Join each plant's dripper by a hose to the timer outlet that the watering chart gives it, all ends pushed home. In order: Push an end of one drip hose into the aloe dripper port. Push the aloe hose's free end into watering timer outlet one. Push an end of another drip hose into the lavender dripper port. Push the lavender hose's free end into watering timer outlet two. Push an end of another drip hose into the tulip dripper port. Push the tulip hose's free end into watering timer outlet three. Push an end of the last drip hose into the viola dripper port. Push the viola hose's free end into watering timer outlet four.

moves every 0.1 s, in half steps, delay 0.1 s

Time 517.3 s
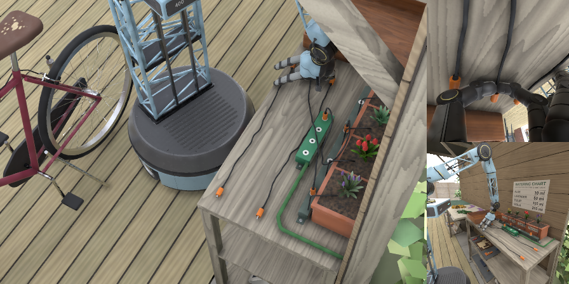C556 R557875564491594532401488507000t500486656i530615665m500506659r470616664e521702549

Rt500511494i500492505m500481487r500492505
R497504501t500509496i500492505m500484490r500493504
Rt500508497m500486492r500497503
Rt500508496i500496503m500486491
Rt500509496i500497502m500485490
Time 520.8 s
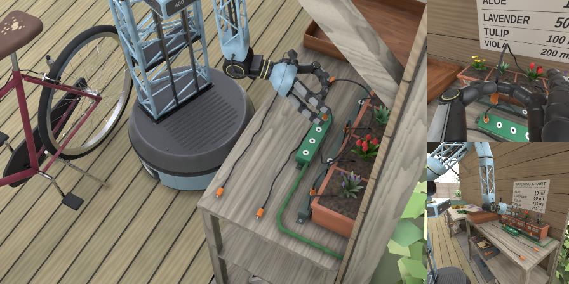C556 R559823506596523481481497402000t500486659i530604672m500506661r470604672e483696527

R483608489489480495500t500516490i500498501m500476482r500498501e514618430
R494612493494486498500i500498501m500475481r500498501e521616444
R510592498t500516489i500497501r500497501
R513562499t500517489m500474480r500497501
R511530500i500498501m500473480r500498501
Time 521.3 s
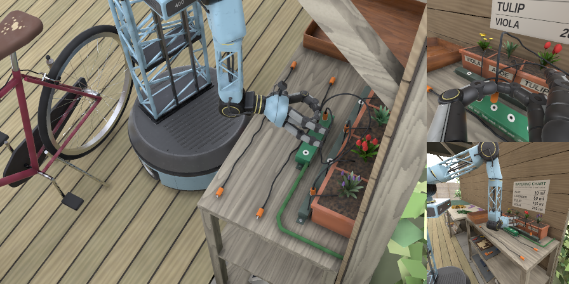C556 R557849504598519492494490401000t500487659i530600673m500506661r470600673e487721514

R504512500t500518488i500498501m500473479r500498501
R500502500499500502500t500515490i500496502m500476483r500496502
Rt500512492i500493503m500481487r500493503
R500498500t500510494m500484490
Ri500497501r500497502
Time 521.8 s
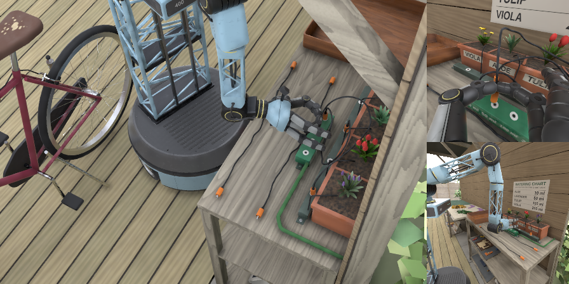C556 R558852504598519492494489401000t500487659i530595676m500506661r470595676e487722514

hold
R502508496498500499500t500509495i500502499m500486492r500502499
R505518493498502499500t500506496i500506498m500490494r500505497
R508522492t500505497i500511495m500492495r500511495
R507516494i500513494r500513493
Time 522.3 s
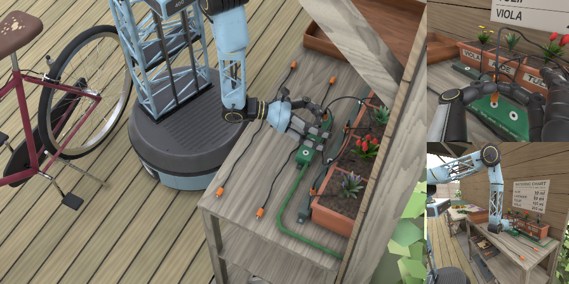C556 R559854503598519491493489401000t500486659i530597675m500506662r470596675e488726513

R504510500i500511494m500491495r500511494
R504508500t500506496i500506496m500490494
R502506501t500507496i500502499r500502499
R500504500i500499500m500489493
Rt500508495i500499500m500488492
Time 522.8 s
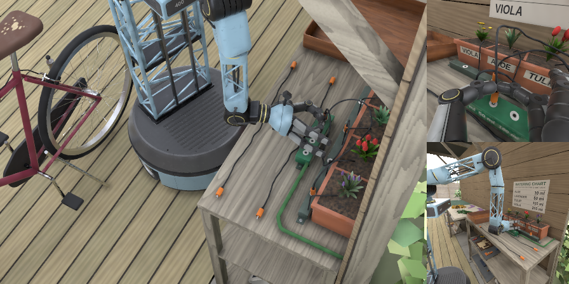C556 R560856503598519491493489401000t500486659i530609669m500506662r470609669e488727512

Rm500487492
Rt500509495i500501499r500501500
R496502500t500509494i500502499m500486491r500501499
R489502500t500510494i500502499m500485490r500501499
R486502498
